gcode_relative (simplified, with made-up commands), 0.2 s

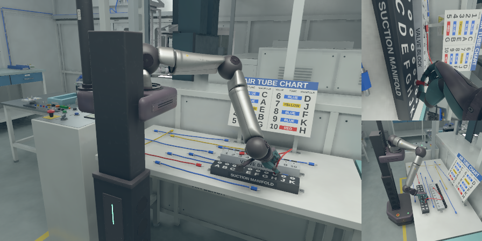R 288 -492 55, 33 -62 -71, 90 43 5, 2, tips 16 34 108, 18 57 108, 6 45 63, -10 43 56, -22 41 51. Base. Camera -749 -531 554, 87 41 -29, 43 -90 2

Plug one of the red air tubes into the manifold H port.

G91 G1 X0.0 Y1.0 Z-1.7 A-2.0 B-1.8 C0.1 S0.5
